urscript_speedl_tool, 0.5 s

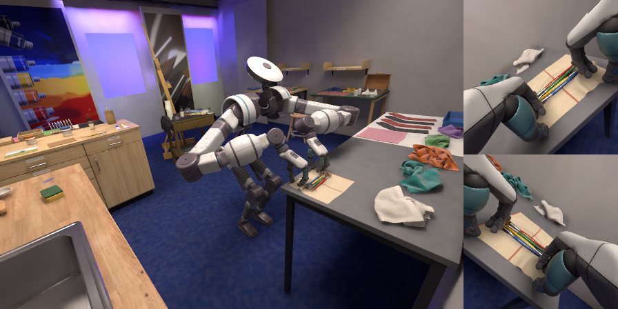R 285 585 925, 2 100 -1, 75 -2 -66, 21, tips 21 33 155, 30 75 155, 6 74 155. L 422 586 1041, 0 100 0, -54 0 84, 20, tips 21 -34 154, 30 -74 155, 6 -75 155. Base. Camera 1407, -3 41 91, 100 8 0

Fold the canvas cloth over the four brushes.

speedl(in_tool([0.000, 0.008, 0.001, 0.00, 0.00, 0.00]), a=5) # right
rq_move(239) # right
set_thumb([-0.001, 0.008, -0.001]) # right
set_index([0.000, -0.001, -0.001]) # right
set_middle([0.000, 0.001, 0.000]) # right
speedl(in_tool([0.001, -0.010, 0.001, 0.00, 0.00, 0.00]), a=5) # left
rq_move(255) # left
set_thumb([0.003, -0.031, -0.009]) # left
set_index([-0.001, 0.022, -0.007]) # left
set_middle([0.000, 0.010, -0.004]) # left
set_base([0.000, 0.000, 0.000])
